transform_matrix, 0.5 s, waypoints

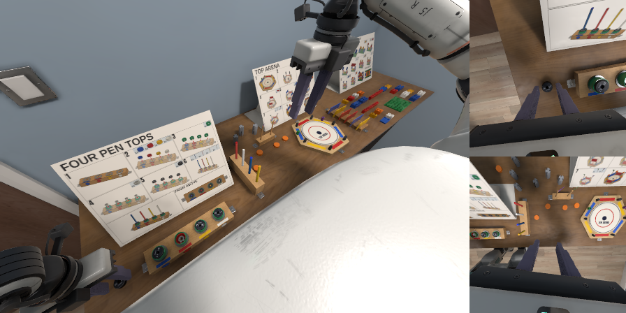R 339 -410 308, 0 0 -100, -17 -98 0, 44. L 320 214 30, 0 0 -100, -4 -100 0, 44. Base. Head -34 51. Camera 133 -43 567, 52 -36 -77, -56 -83 0
right matrix: 0.985 -0.173 0.004 0.339 -0.173 -0.985 0.004 -0.410 0.004 -0.004 -1.000 0.308; gripper: 0.044
left matrix: 0.999 -0.036 0.001 0.320 -0.036 -0.999 0.000 0.214 0.001 0.000 -1.000 0.030; gripper: 0.044
base: 0.000 0.000 0.000
head: -0.600 0.883

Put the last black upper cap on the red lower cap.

right matrix: 0.985 -0.173 0.004 0.340 -0.173 -0.985 -0.001 -0.411 0.004 0.000 -1.000 0.308
left matrix: 0.999 -0.036 0.002 0.321 -0.036 -0.999 0.000 0.215 0.002 0.000 -1.000 0.018
head: -0.598 0.884
